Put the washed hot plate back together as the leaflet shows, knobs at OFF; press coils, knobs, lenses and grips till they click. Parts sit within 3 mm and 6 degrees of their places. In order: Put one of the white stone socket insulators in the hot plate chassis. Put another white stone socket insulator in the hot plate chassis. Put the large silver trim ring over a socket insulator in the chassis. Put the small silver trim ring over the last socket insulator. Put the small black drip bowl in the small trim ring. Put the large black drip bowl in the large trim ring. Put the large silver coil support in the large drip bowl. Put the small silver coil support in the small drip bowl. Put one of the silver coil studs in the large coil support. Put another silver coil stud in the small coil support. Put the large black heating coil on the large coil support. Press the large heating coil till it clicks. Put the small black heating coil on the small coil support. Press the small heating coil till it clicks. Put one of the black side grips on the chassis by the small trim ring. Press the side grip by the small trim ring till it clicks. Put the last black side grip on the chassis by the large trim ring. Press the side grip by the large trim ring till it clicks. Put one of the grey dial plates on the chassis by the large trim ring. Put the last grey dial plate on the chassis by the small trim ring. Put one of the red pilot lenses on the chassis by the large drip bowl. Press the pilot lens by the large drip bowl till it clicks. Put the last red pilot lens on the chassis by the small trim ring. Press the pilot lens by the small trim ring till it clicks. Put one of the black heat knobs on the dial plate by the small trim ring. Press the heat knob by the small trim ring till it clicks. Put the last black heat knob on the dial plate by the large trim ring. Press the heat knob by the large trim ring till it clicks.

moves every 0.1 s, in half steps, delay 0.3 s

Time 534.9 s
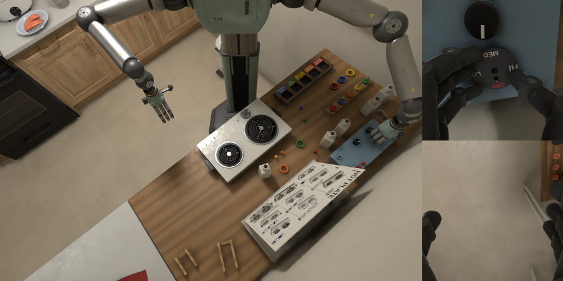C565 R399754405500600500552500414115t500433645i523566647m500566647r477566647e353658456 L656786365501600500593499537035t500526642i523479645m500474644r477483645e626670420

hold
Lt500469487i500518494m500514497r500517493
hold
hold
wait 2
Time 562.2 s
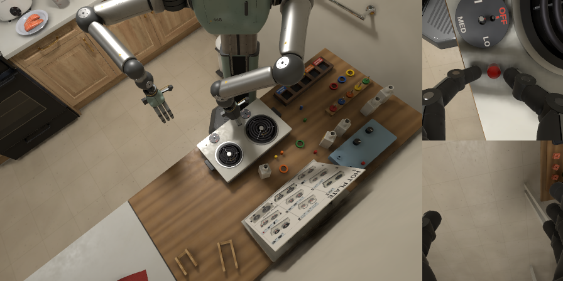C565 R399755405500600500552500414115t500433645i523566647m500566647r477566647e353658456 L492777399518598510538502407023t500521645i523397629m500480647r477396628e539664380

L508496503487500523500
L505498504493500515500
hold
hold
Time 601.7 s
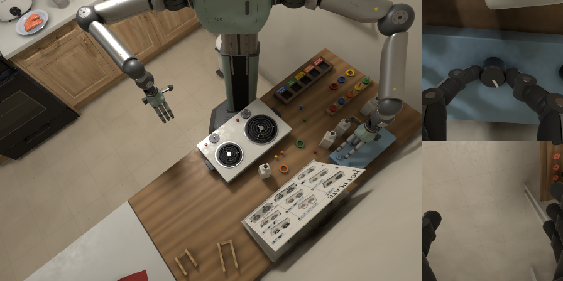C565 R400754405500600500552500414115t500433645i523566647m500566647r477566647e353658456 L630785362498600498580502560023t500522645i523397629m500481648r477397629e627665421

L495390503500502500500
L472386506502506501500
L445404508502508501500
Re499500494 L413438508500510500500e502480501
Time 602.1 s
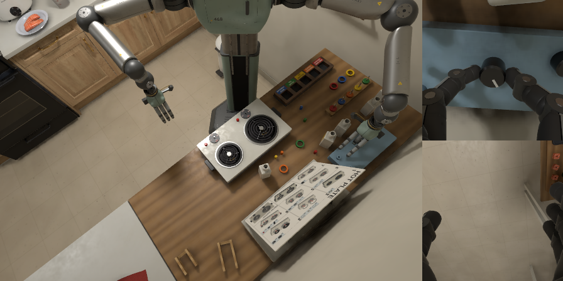C565 R400754405500600500552500414115t500433645i523566647m500566647r477566647e353658456 L630772361498600498580502560023t500521645i523397629m500481648r477397629e632659428

L390476510500510500500
L377500510500510500500
L379506512500510500500
Re500500497 L379506512500510500500e474494452
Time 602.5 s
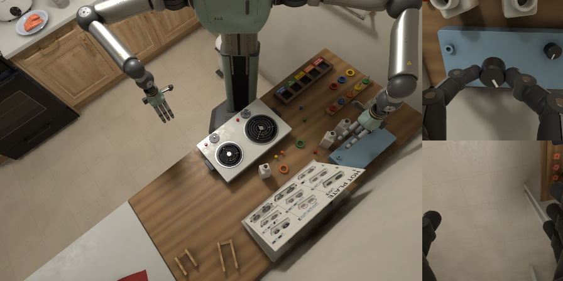C565 R400754405500600500552500414115t500433645i523566647m500566647r477566647e353658456 L619756362498600498583503555023t500521645i523397629m500481648r477397629e633656431

L379506512500510500500e471492444
L379506512500510503500e463492440
L380508513500510503500
L382506511499510502500
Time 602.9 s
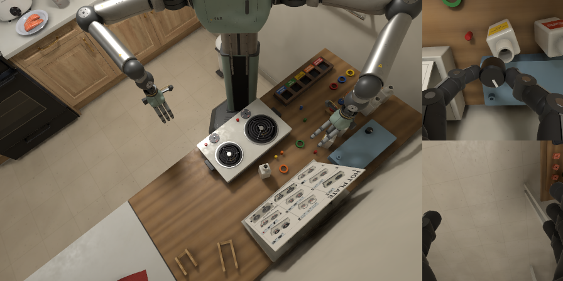C565 R400754405500600500552500414115t500433645i523566647m500566647r477566647e353658456 L589757365498600498588502548023t500521645i523397629m500481648r477397629e628655421

L379508512499510502500
L379508509499510502500
L379506512500510500500e423500427
L379506512499510502500e415500430
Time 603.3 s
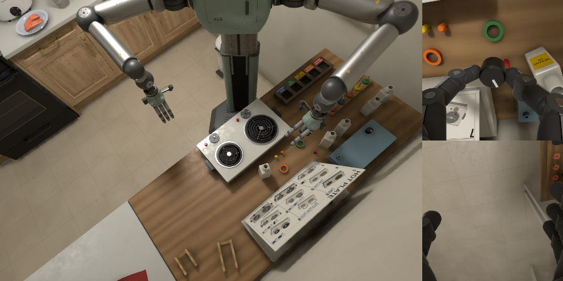C565 R400754405500600500552500414115t500433645i523566647m500566647r477566647e353658456 L563759367497600498591503541023t500521645i523397629m500481648r477397629e617655407

L379506512499510502500
L379508512499510502500
L379506512499510502500
L382506511499510502500e393510454
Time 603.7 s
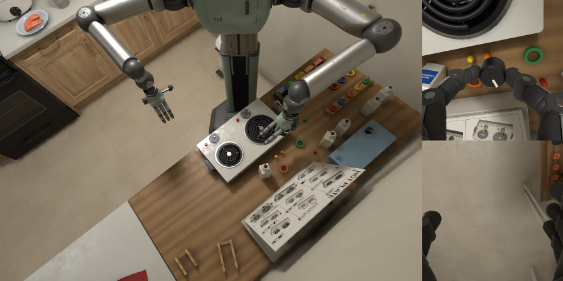C565 R400754405500600500552500414115t500433645i523566647m500566647r477566647e353658456 L540760369497600498593504535023t500521645i523397629m500481648r477397629e604655395

L382506511499510502500e388508461
Re502496494 L383506512499510502500e388512471
L382506514499510502500e386516479
L380506513499510502500e383518487
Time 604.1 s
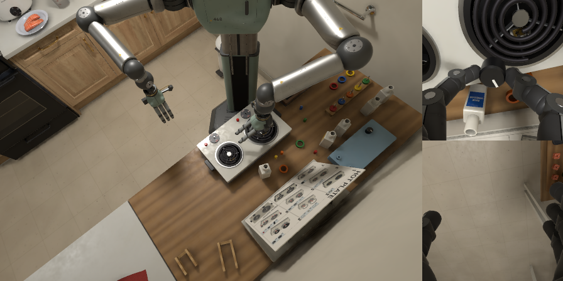C565 R399755405500600500552500414115t500433645i523566647m500566647r477566647e353658456 L514762371496600498596504528023t500521645i523397629m500481648r477397629e582658384

L383508512499510502500e386514497
L382506511499510502500
L387508511499510502500
L420524511499508502500
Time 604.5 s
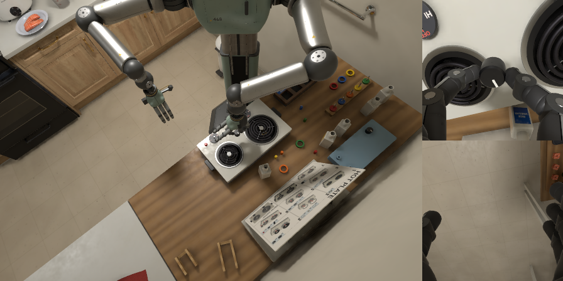C565 R399755405500600500552500414115t500433645i523566647m500566647r477566647e353658456 L487764374496600498598504521023t500521645i523397629m500481648r477397629e557661379

L451534507499506502500
L482526504
L499508502
hold
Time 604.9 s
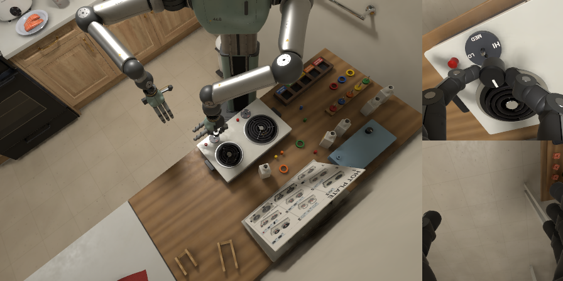C565 R399755405500600500552500414115t500433645i523566647m500566647r477566647e353658456 L463768376496600498599505514023t500521645i523397629m500481648r477397629e532666382

hold
hold
hold
L504498501
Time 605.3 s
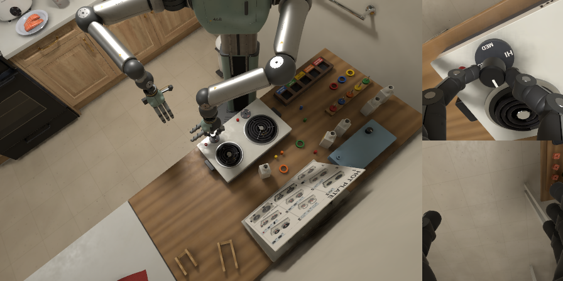C565 R400754405500600500552500414115t500433645i523566647m500566647r477566647e353658456 L461771376495600498599505513023t500521645i523397629m500481648r477397629e531667382

hold
hold
hold
hold
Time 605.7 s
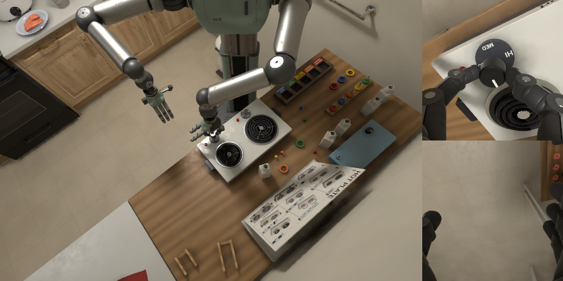C565 R399755405500600500552500414115t500433645i523566647m500566647r477566647e353658456 L461771376495600497599505513023t500521645i523397629m500481648r477397629e532667382

L504504501499502504500
L504508501497502508500
L506506502
hold
